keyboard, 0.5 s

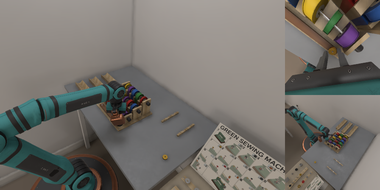R -112 758 733, 0 100 0, 100 0 2, 31. Camera 811, 4 61 79, 100 -6 0

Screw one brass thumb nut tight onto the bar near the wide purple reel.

> q58
